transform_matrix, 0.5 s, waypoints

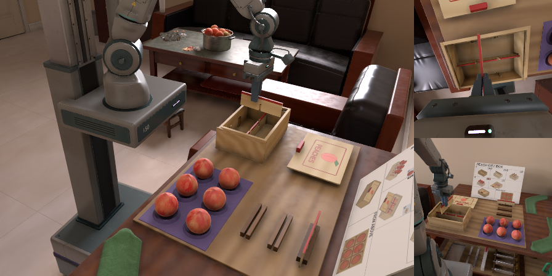R 468 99 927, 0 0 -100, -16 -99 0, 3. Camera 718 -858 1401, -33 77 -54, 91 41 4
matrix: 0.986 -0.164 0.000 0.468 -0.164 -0.986 -0.005 0.099 0.001 0.005 -1.000 0.927; gripper: 0.003

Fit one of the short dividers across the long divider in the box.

matrix: 0.997 -0.078 -0.006 0.461 -0.078 -0.997 -0.003 0.118 -0.005 0.003 -1.000 0.927; gripper: 0.000
